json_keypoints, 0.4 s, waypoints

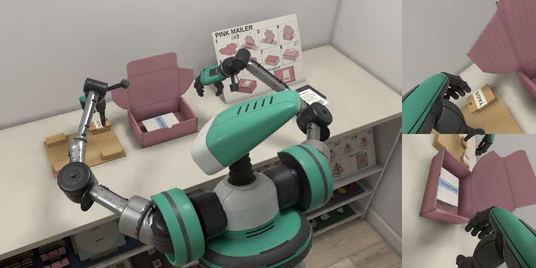R 644 -172 943, 30 -17 -94, 50 87 0, 44, tips 15 17 124, 21 76 125, 4 76 125, -13 77 121, -27 79 109. L 728 237 909, -1 0 -100, -100 0 1, 71, tips 15 -4 125, 21 -90 125, 4 -91 125, -13 -91 122, -27 -93 108. Base. Camera -506 453 1890, 67 -34 -66, -44 -90 2
{"right": {"points": [608.5, -151.4, 1055.3, 628.3, -199.4, 942.4, 660.3, -143.8, 942.6], "thumb": [14.7, 16.9, 124.3], "index": [21.1, 76.3, 125.3], "middle": [3.7, 76.0, 125.2], "ring": [-12.8, 76.6, 121.4], "little": [-27.1, 78.5, 108.8]}, "left": {"points": [729.3, 237.0, 1029.3, 682.4, 236.6, 909.7, 773.9, 237.0, 908.8], "thumb": [15.3, -3.7, 124.7], "index": [20.9, -89.9, 125.3], "middle": [4.0, -90.5, 125.4], "ring": [-12.7, -91.1, 121.6], "little": [-27.2, -92.6, 107.8]}, "base": [0.0, 0.0, 0.000]}

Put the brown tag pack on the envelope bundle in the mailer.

{"right": {"points": [609.0, -151.6, 1054.8, 628.7, -199.6, 942.0, 660.7, -143.9, 942.2], "thumb": [14.0, 17.1, 124.5], "index": [21.1, 76.0, 125.2], "ring": [-12.7, 76.7, 121.4]}, "left": {"points": [767.9, 236.7, 1020.0, 721.5, 236.0, 900.2, 813.0, 237.2, 899.7], "thumb": [15.4, -3.3, 124.7], "index": [21.0, -90.7, 125.7], "middle": [3.9, -90.8, 125.3], "ring": [-12.7, -90.7, 121.6], "little": [-27.8, -93.7, 107.8]}}
